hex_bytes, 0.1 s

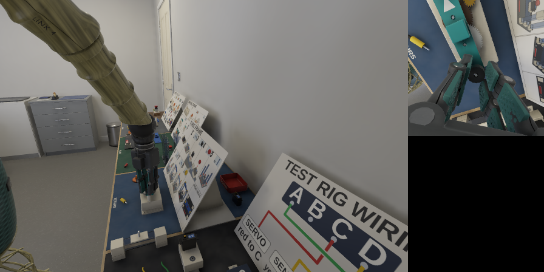R -198 421 629, 1 100 -2, 95 -1 -33, 22. Camera 520, 0 34 94, 100 -1 0

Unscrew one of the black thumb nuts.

8008008007F67FB560E1E
